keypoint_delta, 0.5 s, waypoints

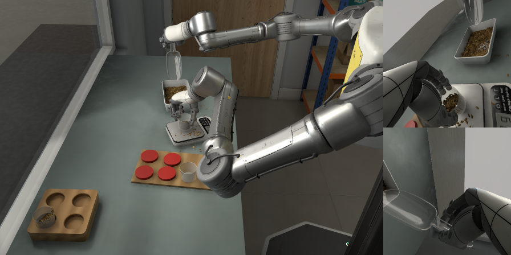R -80 661 1439, -11 65 75, -99 -2 -12, 15, tips 16 35 134, 26 66 135, 6 66 135, -11 47 60. L -26 789 1079, 0 100 0, 82 0 -57, 46, tips 13 -19 134, 26 -81 135, 7 -80 135, -11 -46 60. Base. Camera 863, 0 61 79, 100 0 0

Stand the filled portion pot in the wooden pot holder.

R502559481485495503513495506t502524491i497488496m500489495r500499500 L447454450494499517509499485t501486498i499507499m500506498r500500500
